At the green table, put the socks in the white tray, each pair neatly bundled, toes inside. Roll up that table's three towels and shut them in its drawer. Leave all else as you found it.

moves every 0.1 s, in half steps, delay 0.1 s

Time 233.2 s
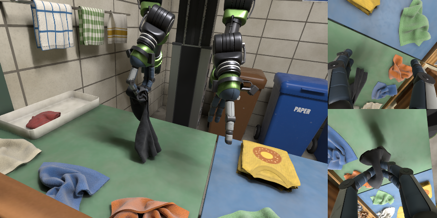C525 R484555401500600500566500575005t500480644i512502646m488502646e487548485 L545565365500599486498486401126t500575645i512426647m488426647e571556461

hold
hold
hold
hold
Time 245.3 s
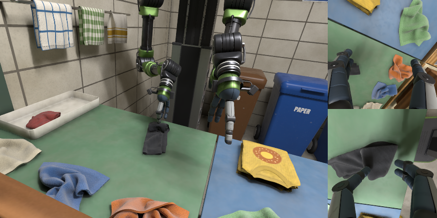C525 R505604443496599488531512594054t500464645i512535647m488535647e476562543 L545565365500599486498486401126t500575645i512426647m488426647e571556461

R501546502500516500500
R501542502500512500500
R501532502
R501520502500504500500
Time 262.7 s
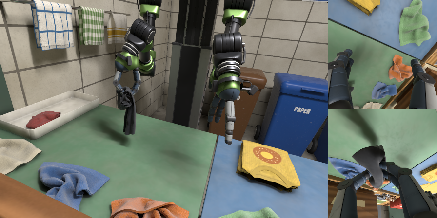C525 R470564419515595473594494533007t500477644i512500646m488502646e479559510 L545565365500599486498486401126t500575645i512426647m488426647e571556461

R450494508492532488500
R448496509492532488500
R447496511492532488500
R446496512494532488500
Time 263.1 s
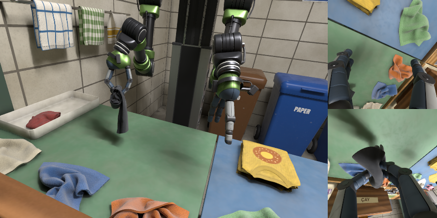C525 R462563419516593467598489516007t500477644i512500646m488502646e477559511 L545565365500599486498486401126t500575645i512426647m488426647e571556461

R444498513494532488500
R442498514492534488500
R442498514492534488500
R441498517491534487500
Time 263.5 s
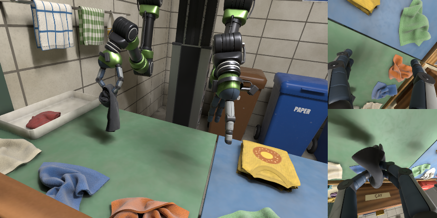C525 R452563421516590460598482499007t500477644i512500646m488502646e475560513 L545565365500599486498486401126t500575645i512426647m488426647e571556461

R440498520491534487500
R439500520491534487500
R438500523491534487500
R437500526491534487500
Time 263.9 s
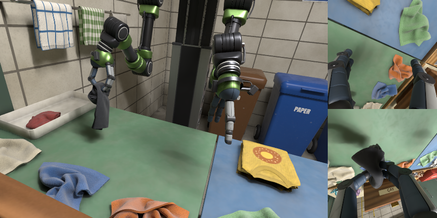C525 R443563424515587452595474482007t500477644i512500646m488502646e473560514 L545565365500599486498486401126t500575645i512426647m488426647e571556461

R438500528488536486500
R437502530488536486500
R438502532488536486500
R437502535490536485500
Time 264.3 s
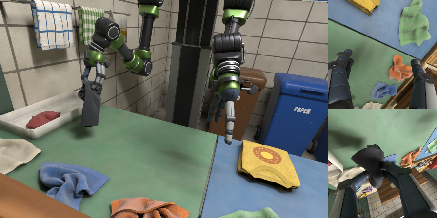C525 R432563428512582445587465466007t500477644i512500646m488502646e471560517 L545565365500599486498486401126t500575645i512426647m488426647e571556461

R438504537490536485500
R437504539489538483500
R438506541487538484500
R439504543486538482500
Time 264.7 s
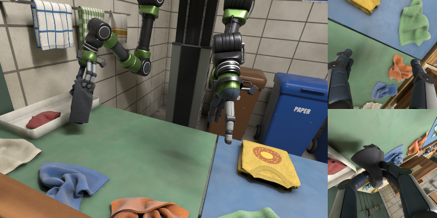C525 R422564433507578438575455452007t500477644i512500646m488502646e470561520 L545565365500599486498486401126t500575645i512426647m488426647e571556461

R441506546486538482500
R441504551486538482500
R442506553486538482500
R443506556485538481500
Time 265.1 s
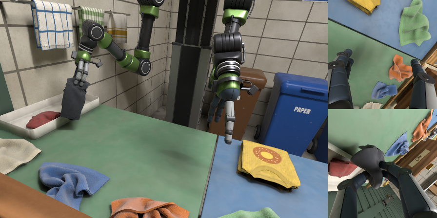C525 R412565440500573431559444441007t500477644i512500646m488502646e470561523 L545565365500599486498486401126t500575645i512426647m488426647e571556461

R446508557484540481500
R448508561483540480500
R451506561483540480500
R453506565482540478500
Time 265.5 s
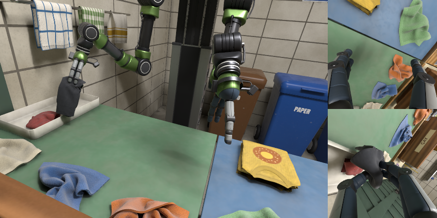C525 R403566449492566426538433436007t500477644i512500646m488502646e471562527 L545565365500599486498486401126t500575645i512426647m488426647e571556461

R455508566482540478500
R456508568480542479500
R461506568480540479500
R467506567479540477500
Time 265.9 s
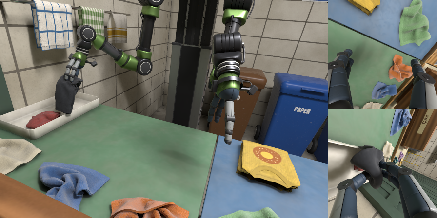C525 R395568459483560422515423438007t500477644i512500646m488502646e473562531 L545565365500599486498486401126t500575645i512426647m488426647e571556461

R472504564480536479500
R476504558481534481500
R481504550485528483500
R485502541486524487500
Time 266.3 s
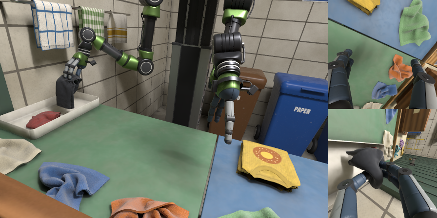C525 R390568469474553420494416446007t500477644i512500646m488502646e475562533 L545565365500599486498486401126t500575645i512426647m488426647e571556461

R490500532490518489500
R494500523492512493500
R497500515495508494500
R498500510
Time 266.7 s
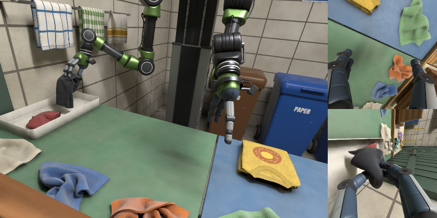C525 R388569474469550419484414452007t500477644i512500646m488502646e477562534 L545565365500599486498486401126t500575645i512426647m488426647e571556461

hold
hold
hold
hold
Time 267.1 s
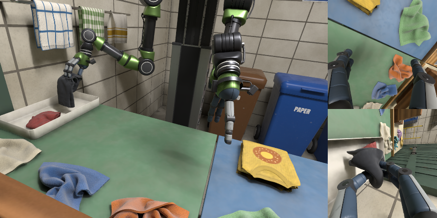C525 R387569475468550420482414453007t500477644i512500646m488502646e477562534 L545565365500599486498486401126t500575645i512426647m488426647e571556461

R502498504498500501500
hold
R505498509
R507500519
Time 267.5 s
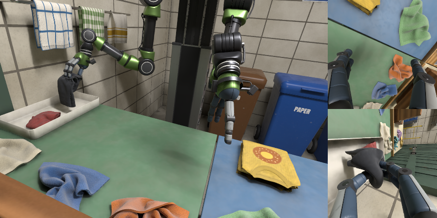C525 R387569475468550419482413454007t500477644i512500646m488502646e477562534 L545565365500599486498486401126t500575645i512426647m488426647e571556461

R512506541
R515516564
R512534566504500498500
R502554551507500496500
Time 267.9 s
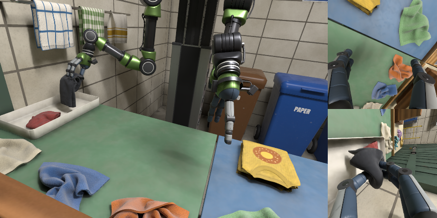C525 R389570482468550419482413454007t500477644i512500646m488502646e481562535 L545565365500599486498486401126t500575645i512426647m488426647e571556461

R488566515515500494500
R476570481520502492500
R469566449527502491500
R464560426528500490500
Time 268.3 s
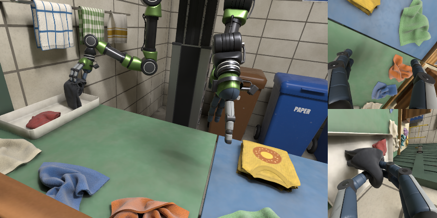C525 R387581484470557423479418447007t500477644i512500646m488502646e479562534 L545565365500599486498486401126t500575645i512426647m488426647e571556461

R464558417530500489500
R464556417532500488500
R466554421532500488500
R471548427530500489500
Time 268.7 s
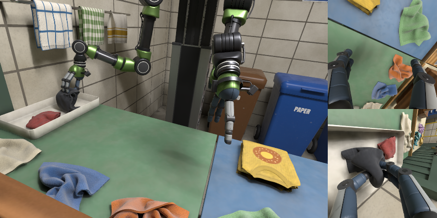C525 R381591471474571434474429434007t500477644i512499646m488502646e466561528 L544565365500599486498486401126t500575645i512426647m488426647e571556461

R477538442524500490500
R486526460517502494500
R493512479
R497504490
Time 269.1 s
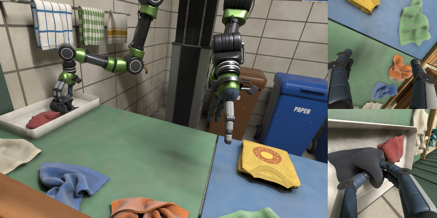C525 R377598462478580444471440425007t500477644i512499646m488501646e458559522 L544565365500599486498486401126t500575645i512426647m488426647e571556461

hold
hold
hold
hold
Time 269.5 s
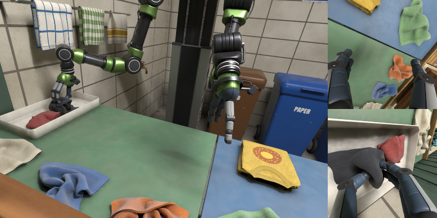C525 R377598461478581445470441425007t500477644i512499646m488501646e457559521 L545565365500599486498486401126t500575645i512426647m488426647e571556461

hold
R506506511495500503500
R510514520485500506500
R517524534475500508500
R521528545466500513500
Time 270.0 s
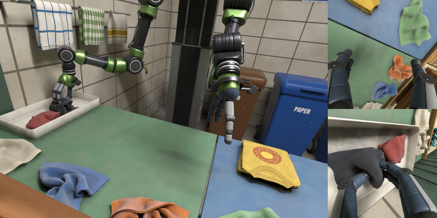C525 R378600463476576440472436429007t500477644i512499646m488501646e461560525 L544565365500599486498486401126t500575645i512426647m488426647e571556461

R526530554463500515500
R528526558461500516500
R525520552467500515500
R521514541474500511500
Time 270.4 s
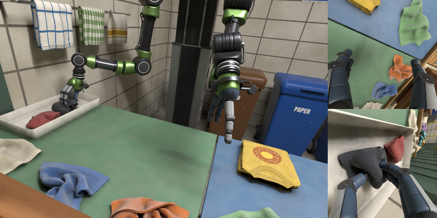C525 R381604471471561426478420444007t500477644i512500646m488501646e474562533 L545565365500599486498486401126t500575645i512426647m488426647e571556461

R514508527484500508500
hold
hold
hold
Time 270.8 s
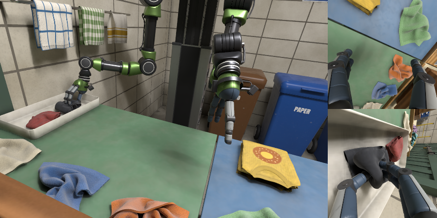C525 R383605474469554422481416449007t500477644i512500646m488501646e479562534 L545565365500599486498486401126t500575645i512426647m488426647e571556461

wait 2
Ri500493497
Rt500507499i500500499m500501499
Rt500503500i500512500m500512500
Rt500500501i500520500m500519501
Ri500520500m500518501
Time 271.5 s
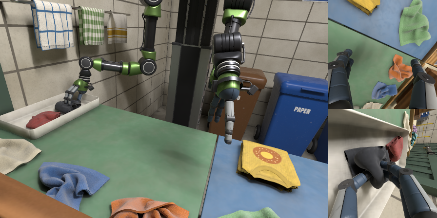C525 R383605474469554422481416449012t500478645i512506646m488508646e479562534 L545565365500599486498486401126t500575645i512426647m488426647e571556461

Rt500498501i500515500m500513500
Ri500506500m500505500
hold
hold
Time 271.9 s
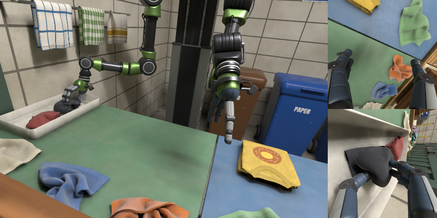C525 R383605474469554422481416449029t500477646i512523646m488522647e479562534 L545565365500599486498486401126t500575645i512426647m488426647e571556461

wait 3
R505494509
R507488519
R515476533
R519462546
R524448551
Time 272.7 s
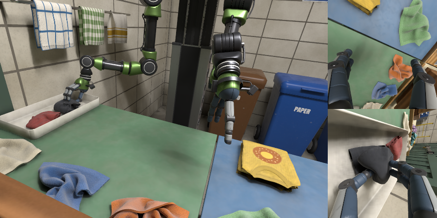C525 R385603479469554422481416449029t500477646i512523646m488522647e482562535 L545565365500599486498486401126t500575645i512426647m488426647e571556461

R524438551
R525432539
R524426528
R524424517
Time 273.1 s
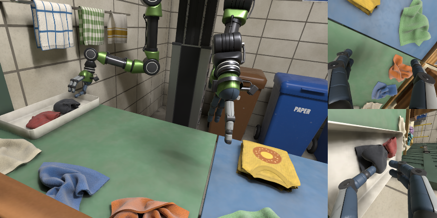C525 R388592485469554422481416449029t500477646i512523646m488522647e486562536 L545565365500599486498486401126t500575645i512426647m488426647e571556461

R522424509
R520436503
R513452500
R509472500
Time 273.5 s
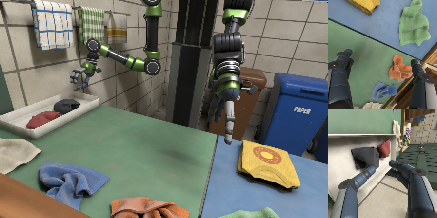C525 R391582486469554422480416449029t500477646i512523646m488522647e486562536 L545565365500599486498486401126t500575645i512426647m488426647e571556461

hold
hold
hold
hold
B504500500
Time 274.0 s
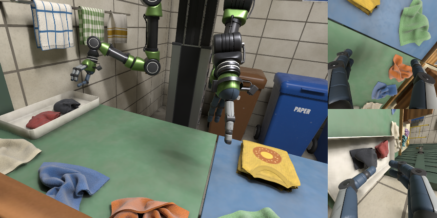C525 R392580486469554422481416449029t500477646i512523646m488522647e486562536 L545565365500599486498486401126t500575645i512426647m488426647e571556461

B514500500
B528500500
B539500500
B545500500
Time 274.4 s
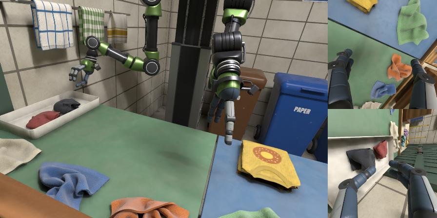C525 R389579480469554422481416450029t500477646i512523646m488522647e482562526 L542564360500599486498486401126t500575645i512426647m488426647e567555451

B543500500
B535500500
B521500500
hold
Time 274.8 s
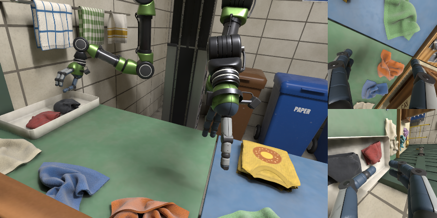C525 R382581462469555422480416449029t500477646i512523646m488522647e477562512 L535566341500599487498487401126t500575645i512426647m488426647e561556437

hold
hold
hold
hold
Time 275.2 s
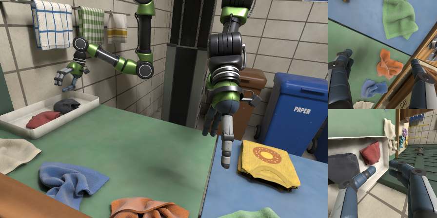C525 R383580464469554422481416450029t500477646i512523646m488522647e477562513 L536564344500599486498486401126t500575645i512426647m488426647e561556438

R498502492
hold
hold
hold
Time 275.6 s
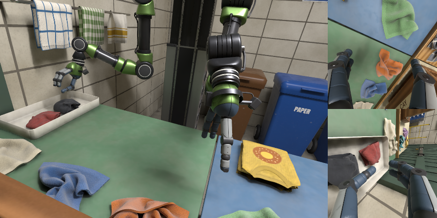C525 R382580462469554422481416449029t500477646i512523646m488522647e477562512 L535565342500599486498486401126t500575645i512426647m488426647e561556437

hold
hold
hold
hold
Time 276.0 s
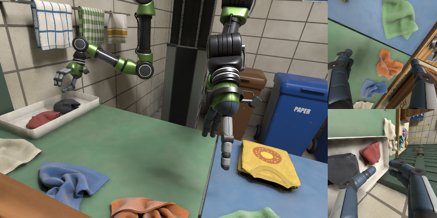C525 R383580463469554422481416449029t500477646i512523646m488522647e477562513 L535565342500599486498486401126t500575645i512426647m488426647e561556437

R502498499t500497500i500502500m500502500 Lt500497500i500503500m500503500
R501498497501496502500m500503500 L499498503t500489500i500511500m500511500
R500498491502492504500i500502500 L497498504t500488500i500512500m500512500
R498498483505486504500 L493500504t500489500i500511500m500511500
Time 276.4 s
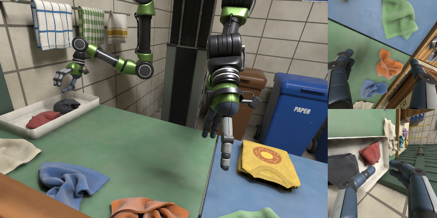C525 R383580462470554422481416449033t500474646i512524646m488524647e476562513 L535565342500599486498486401118t500568646i512433647m488433647e561556437

R498498470506480508500 L488500504500502500500t500489500i500511500m500511500
R497498459509474509500 L482500505t500489500i500511500m500511500
R498498449511466512500 L476500506500504500500t500489500i500511500m500511500
R498498440512460514500 L470500507500504500500t500489500i500511500m500511500
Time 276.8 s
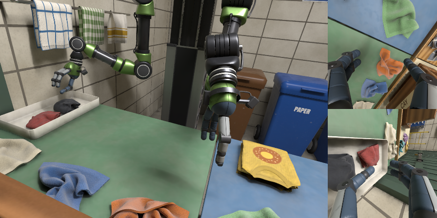C525 R382580457476556421491418444034t500474646i512525646m488525647e472562512 L533565342500599486497486401091t500555646i512447647m488447647e560555437

R500496435513458516500 L463502508500506500500t500489500i500511500m500511500
R501496432512456519500 L460502509500506500500t500489500i500511500m500511500
R503496431512456519500 L455504510500506500500t500489500i500512500m500512500
R507496431512456519500 L451506510501506502500t500489500i500512500m500512500
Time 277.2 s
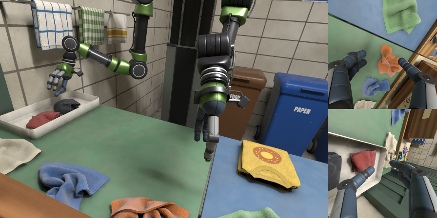C525 R382580447490560421512422439034t500474646i512525646m488525647e465562509 L527565344500599486494486401065t500542646i512459647m488459647e558555437

R509496430512456519500 L449508511501506502500t500488500i500512500m500512500
R512496431512456519500 L447508511501508502500t500498499i500501499m500501499
R514498432511454517500 L446508512500508500500t500494499i500505499m500505499
R515498434511456517500 L446510512500508500500t500498500i500502500m500502500
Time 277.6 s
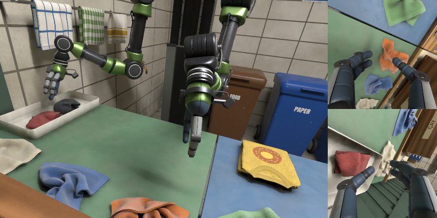C525 R384580435503565424535429439034t500474646i512525646m488525647e459561505 L518567345499599487490487401046t500532646i512469647m488469647e556555437

R518498434511456517500 L447510511500508500500t500494499i500505499m500505499
R522500437509456518500 L447512511t500498500i500502500m500502500
R524502438509456518500 L449514511503506501500t500497500i500502500m500502500
R526504442511454517500 L447514511503506501500t500494499i500504500m500504500
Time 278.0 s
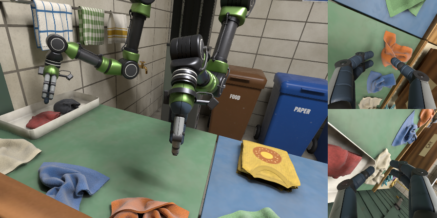C525 R387580425515571431556436447034t500474646i512525646m488525647e454560500 L509569347499599487486487402037t500527645i512473646m488473646e553554437

R527504443510456515500 L449514511503508501500t500499500i500501500m500501500
R531506446510456515500 L449514511500508500500t500495499i500504499m500504499
R532508448510456515500 L450516512500508500500t500502501i500500501m500500501
R532508449508456516500 L450516512501508502500
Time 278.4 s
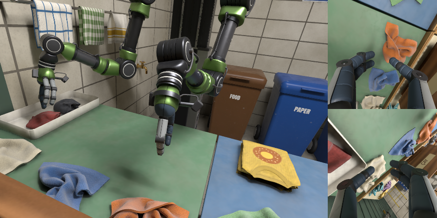C525 R391581415525576440573445460034t500474646i512525646m488525647e451559494 L501571348498599488482488402031t500523645i512476646m488476646e550553437

R531508450508456516500 L452516511i500499501m500499501
R532510452508456516500 L452516511503506501500
R531508450508454516500 L452516511502506499500
R529510451509454518500 L452516511500508500500
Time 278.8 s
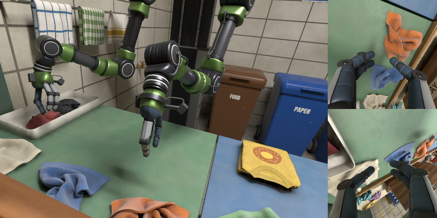C525 R396583407531582451585453477034t500474646i512525646m488525647e450557489 L493574350498599489479489403034t500526646i512475647m488475647e547552437

R530510453507456519500 L452518511500508500500
R528510454507456519500 L454520510
R528510454506456520500 L454520510503506501500
R525508453507456521500 L455522512503506501500
